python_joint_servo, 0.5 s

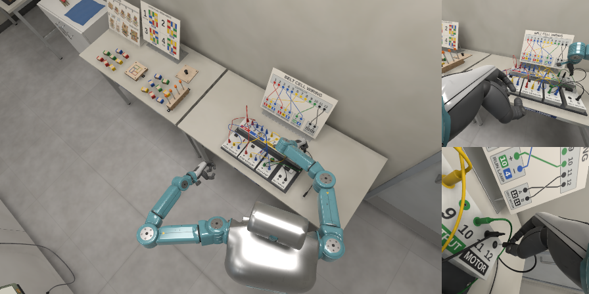R joints 87 3 -90 54 39 -106 72, 602 -157 929, -25 -45 -86, 84 -54 4, 1, tips 16 35 125, 16 57 126, 7 45 64. L joints 69 112 -71 131 126 -27 19, 376 323 1061, 7 -70 -71, -100 -9 0, 9, tips 18 -30 106, 18 -64 108, 6 -43 74. Torso joints 298. Base. Camera -11 54 2387, 37 18 -91, 16 -98 -13
right.servo_j([1.515, 0.045, -1.579, 0.947, 0.674, -1.843, 1.252])
right.gripper.move(0.001)
right.move_thumb(0.016, 0.035, 0.125)
right.move_index(0.016, 0.057, 0.126)
right.move_middle(0.007, 0.045, 0.064)
left.servo_j([1.204, 1.961, -1.235, 2.294, 2.199, -0.468, 0.329])
left.gripper.move(0.009)
left.move_thumb(0.018, -0.030, 0.106)
left.move_index(0.018, -0.064, 0.108)
left.move_middle(0.006, -0.043, 0.074)
torso.move(0.298)
base.move(0.000, 0.000, 0.000)

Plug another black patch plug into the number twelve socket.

right.servo_j([1.493, -0.044, -1.613, 0.791, 0.650, -1.839, 1.230])
right.gripper.move(0.000)
right.move_thumb(0.017, 0.044, 0.122)
right.move_index(0.017, 0.047, 0.123)
left.servo_j([1.203, 1.961, -1.233, 2.295, 2.197, -0.468, 0.332])
left.move_middle(0.006, -0.044, 0.075)
